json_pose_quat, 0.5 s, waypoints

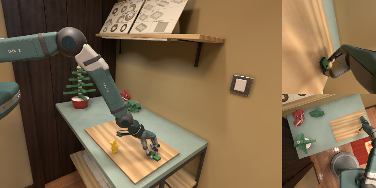R 721 -118 27, 23 -48 -85, 90 44 0, 11, tips 15 27 124, 15 63 125, 6 43 72. Base. Camera 413 -659 520, 35 88 -30, 93 -35 8
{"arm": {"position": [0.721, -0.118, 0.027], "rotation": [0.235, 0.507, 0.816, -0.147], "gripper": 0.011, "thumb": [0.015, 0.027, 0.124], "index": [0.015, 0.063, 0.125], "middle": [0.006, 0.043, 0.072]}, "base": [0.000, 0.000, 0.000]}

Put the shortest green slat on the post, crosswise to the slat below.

{"arm": {"position": [0.701, -0.079, 0.055], "rotation": [0.296, 0.440, 0.834, -0.154], "gripper": 0.000, "thumb": [0.016, 0.038, 0.121], "index": [0.017, 0.052, 0.122], "middle": [0.006, 0.043, 0.067]}}
